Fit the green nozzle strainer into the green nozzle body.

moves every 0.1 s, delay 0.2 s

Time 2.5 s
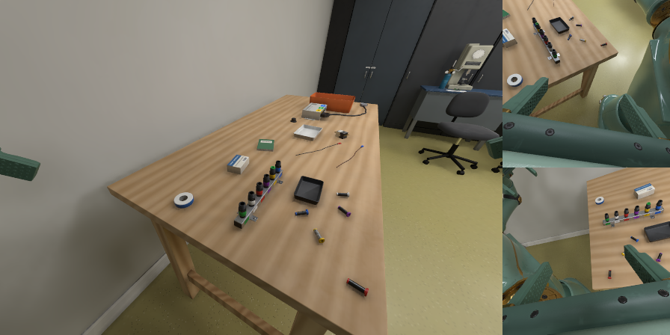C533 R561520282424559528541510590110e629555276 L451526275571564528531506405110e377552242

hold
R499501502
R498504506499500500494
R495510514499501501500
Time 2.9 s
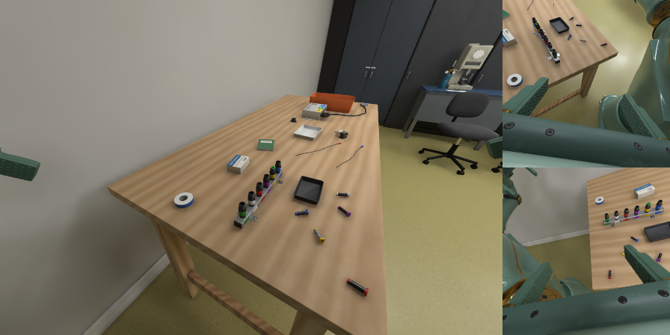C533 R561520282424559528541510590110e629555276 L451526275571564528531506405110e377552242

R491516522498502501494 L500499499
R487523531497502501500
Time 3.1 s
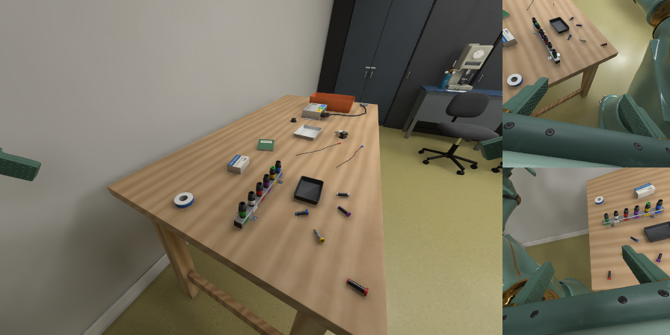C533 R560522284424559528541511590104e628556276 L451526276571564528531506405110e377552242

R485527538496502501494
R484530542496503502500
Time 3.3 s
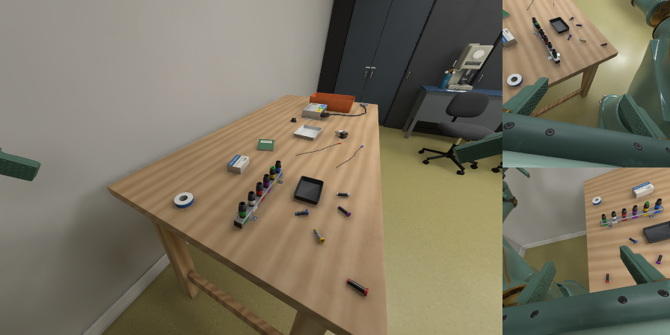C533 R558526289424558528542513590098e627560277 L451526275571564528532506405110e377552242

R483531544496504502493
R483530544496504501500
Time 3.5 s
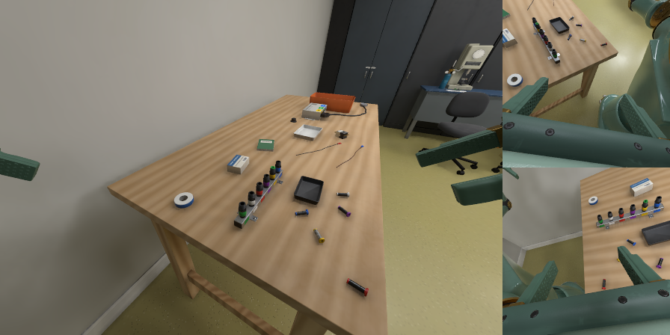C533 R555532297424559527543516589092e625565277 L451526275571564528532506405110e377552242

R482529545496504500493
R482528545496504498500e496500507
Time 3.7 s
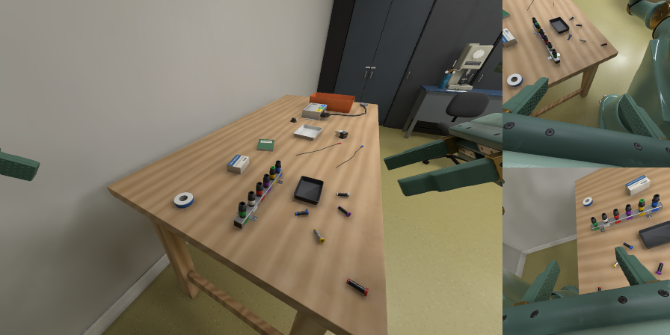C533 R551539306423558527545520587085e624570277 L451526275571564528532506405110e377552242

R481528546495505496492
R479525547494505494500
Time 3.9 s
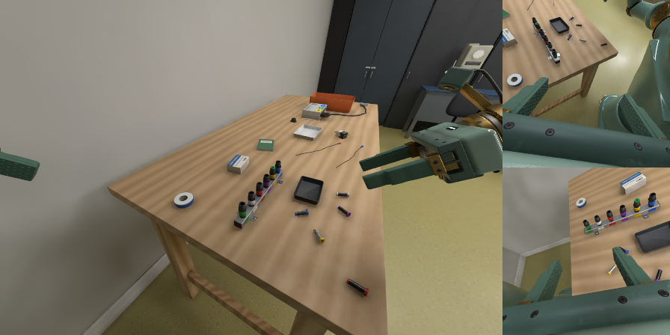C533 R547545316424560526547522585078e623571277 L451526275571564528532506405110e377552242

R478523547493506492491e490477528
R478520546493506489500e477482538
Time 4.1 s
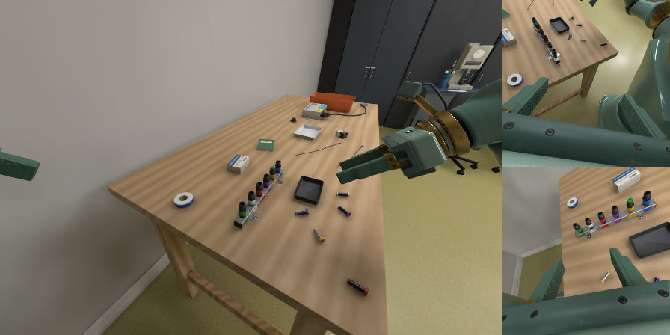C533 R543551325427564525550524583070e622569279 L451526275571564528532506405110e377552242

R477517545493506487493e466485545
R477512542492507485500
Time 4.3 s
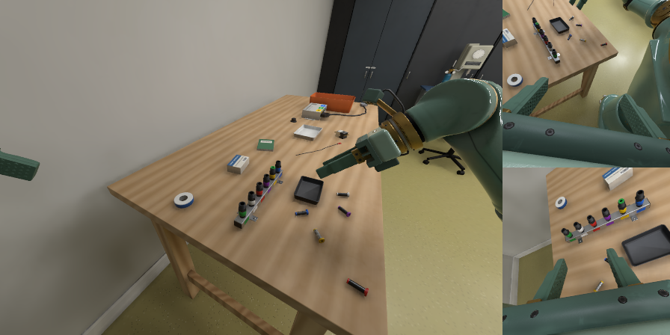C533 R539556335432569524555526580061e621564285 L451526275571564528532506405110e377552242

R479508537492507484494
R481504533492506483500
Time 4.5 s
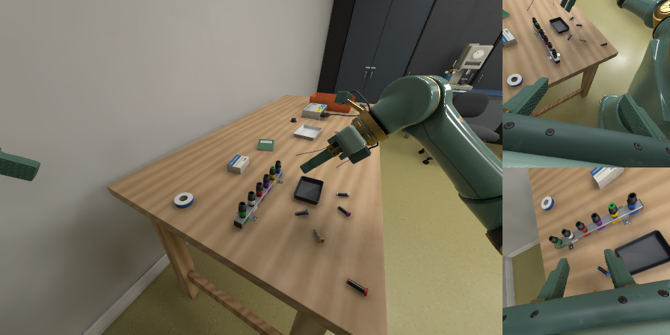C533 R534559344440577522560525576054e614561294 L451526275571564528532506405110e377552242

R482503530493506483494
R482503528493506483500
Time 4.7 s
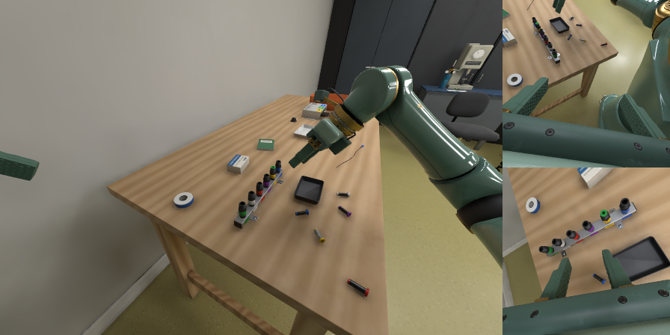C533 R530561351451585519566522572048e606557303 L451525275571564528532506405110e377552242

R483503527492506482494
R485505525492506482500
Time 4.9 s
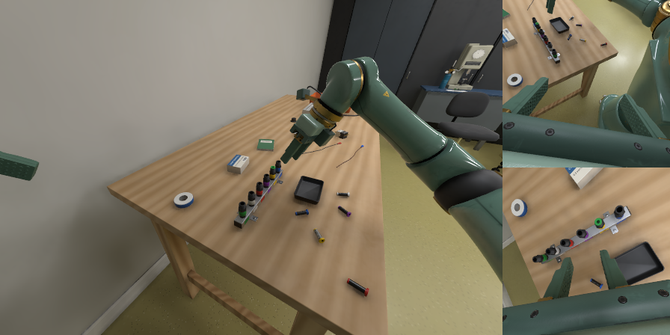C533 R526562358462591516571518568042e597551309 L451525275571564528532506405110e377552242

R486507523493506483500
R490509518494505485500e459472508
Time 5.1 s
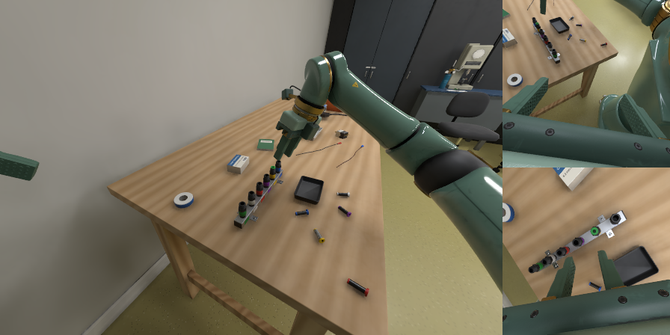C533 R523563363474596510575513564036e588544314 L451525275571564528532506405110e377552242

R493511513495505486500e464476504
R498510508496504490500e474485502
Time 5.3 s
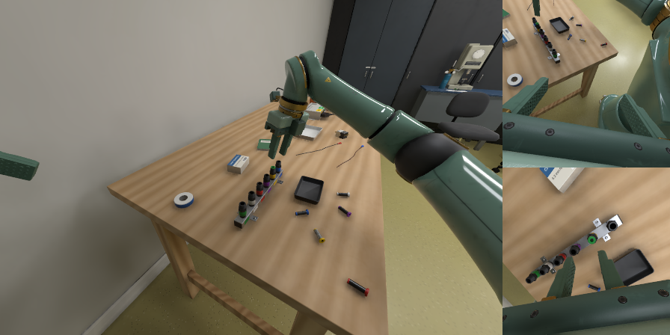C533 R520566368486599506579508561036e578538317 L451525275571564528532506405110e377552242

R500509503497503493497
R501506501499502496497
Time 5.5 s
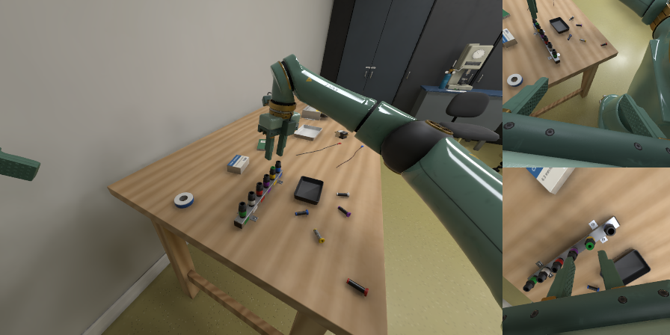C533 R519569370496600502581503558036e571534319 L451526275571564528531506405110e377552242

hold
hold
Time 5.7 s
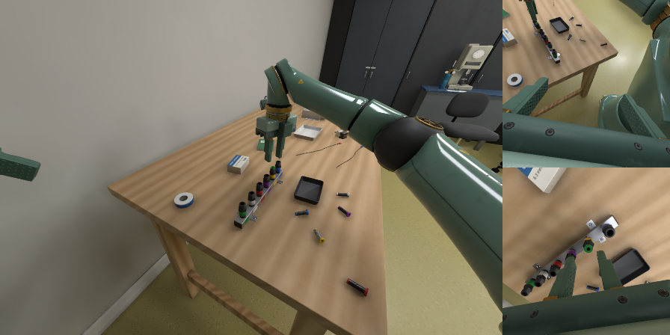C533 R519571371500600499582501557033e567532319 L451526275571564528532506405110e377552242

hold
hold
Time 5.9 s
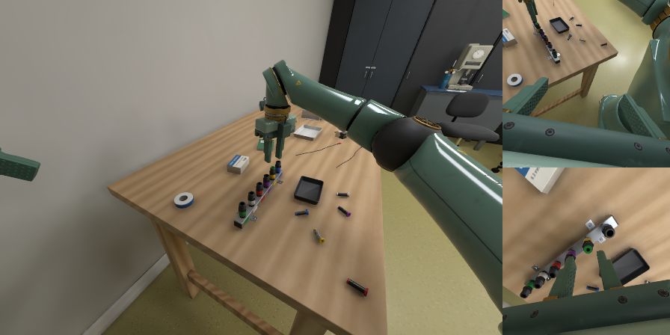C533 R519571371500600500583500556033e566532319 L451526275571564528531506405110e377552242

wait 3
R501499499
hold
hold
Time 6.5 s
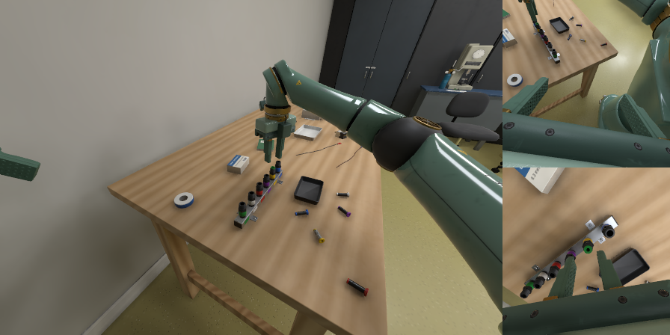C533 R519571371500600500583500556033e566532319 L451526275571564528531506405110e377552242

hold
R501503500
R501509501500499501497
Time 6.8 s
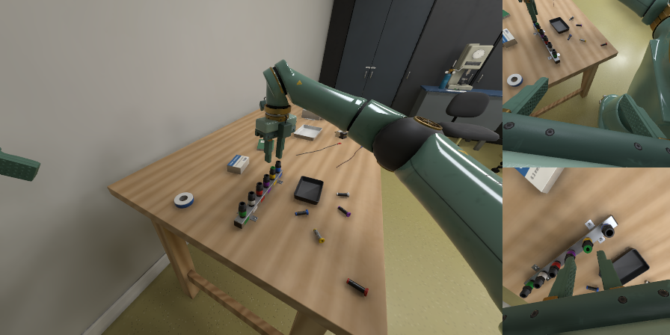C533 R519571371500600500583500556033e566532319 L451526275571564528531506405110e377552242

R501514501
R501516501500500500497
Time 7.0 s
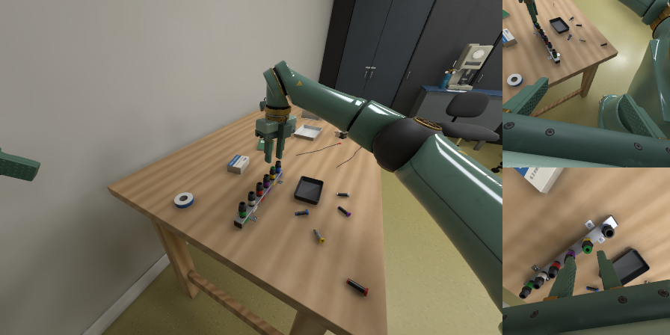C533 R520572371500600500582500557033e567532319 L451526275571564528531506405110e377552242

R501513500
R501510500
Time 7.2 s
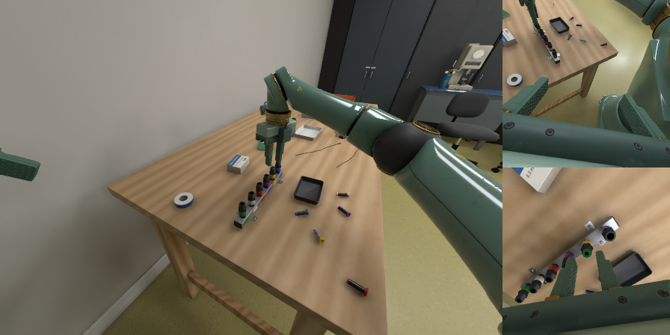C533 R520575371500600500582500557026e567534319 L451526275571564528531506405110e377552242

R500505500
hold
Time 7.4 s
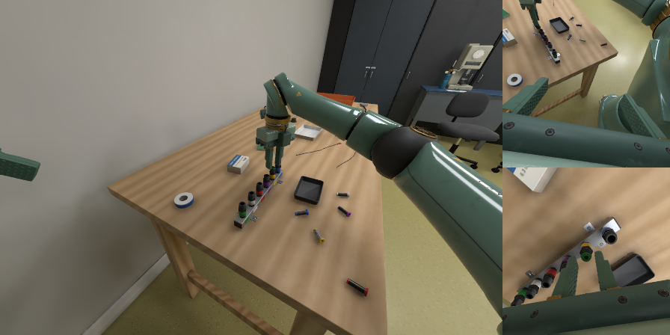C533 R520578371500600500582500557027e567536319 L451526275571564528531506405110e377552242

hold
hold
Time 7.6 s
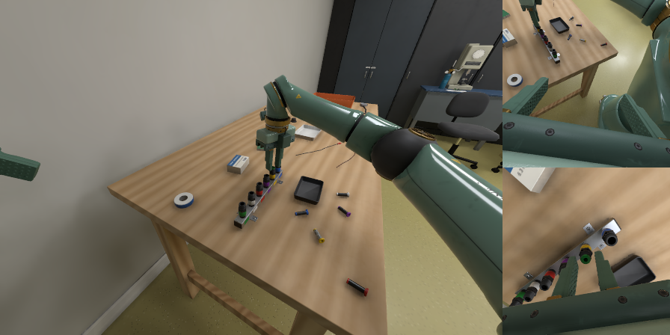C533 R520579372500600500582500557027e568537319 L451526275571564528531506405110e377552242

R500500499500500500497
hold
R500500499500500500497
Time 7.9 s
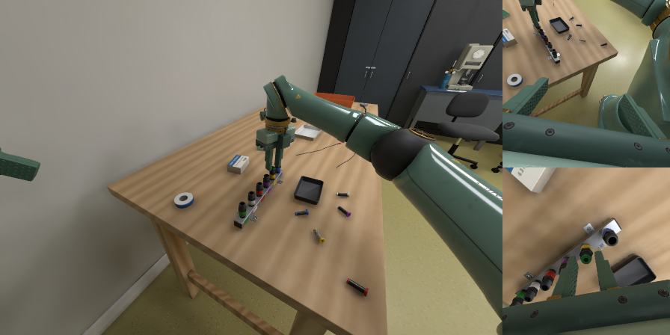C533 R520579372500600500582500557027e568537319 L451526275571564528531506405110e377552242

hold
hold
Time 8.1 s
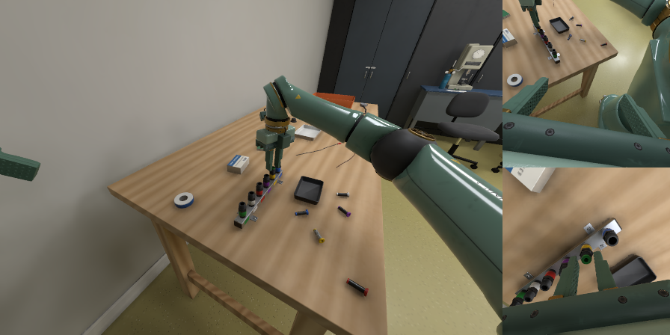C533 R520579372500600500582500557024e568537319 L451526275571564528531506405110e377552242

R501499499500500500497
hold
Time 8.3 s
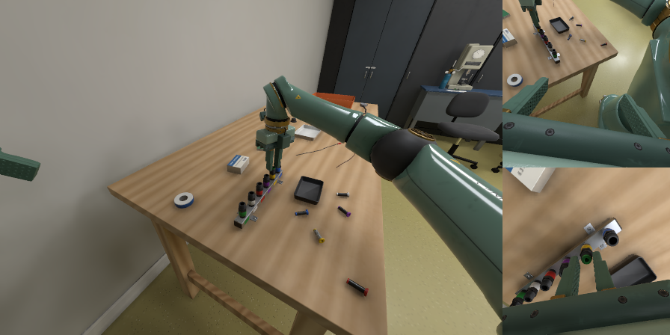C533 R520579371500600500582500557021e568537319 L451526275571564528531506405110e377552242

R500499499500500500497
hold
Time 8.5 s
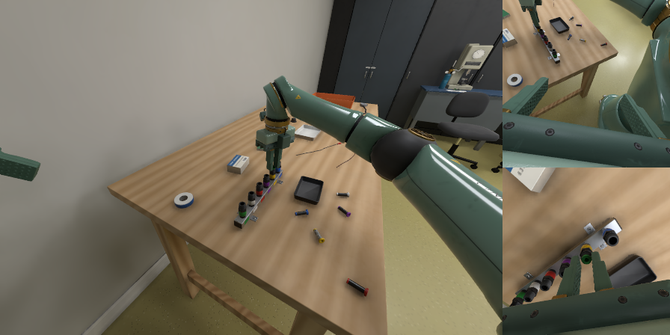C533 R520579371500600500582500557018e568537319 L451526275571564528531506405110e377552242

R500500500500500500497
hold
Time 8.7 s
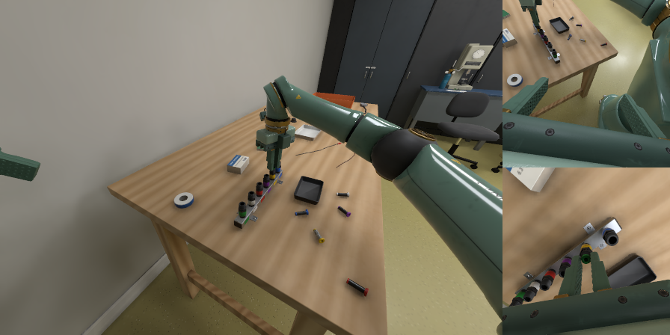C533 R520579371500600500582500557015e568537319 L451526275571564528531506405110e377552242

R500499500
R500496499
R500493499
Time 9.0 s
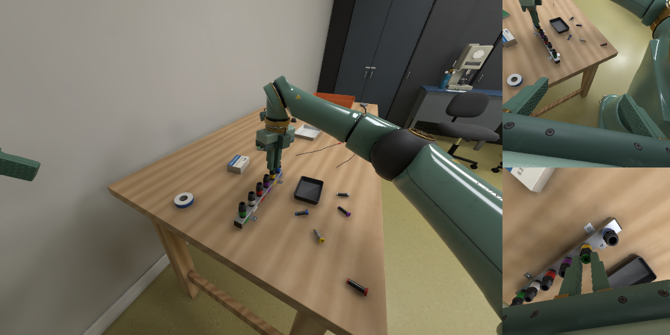C533 R520579372500600500582500557014e568537319 L451526275571564528531506405110e377552242

R500489499
R500488500
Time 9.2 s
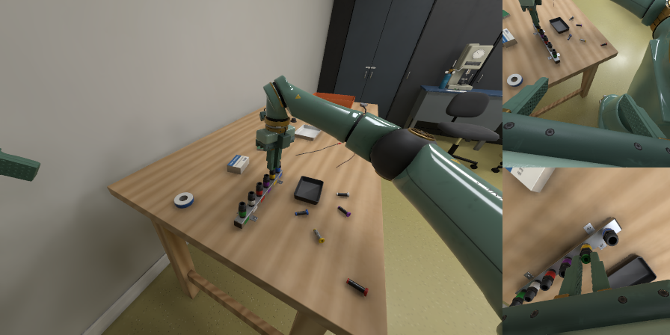C533 R520579371500600500582500557014e567537319 L451526275571564528531506405110e377552242

R500488500
R501488499
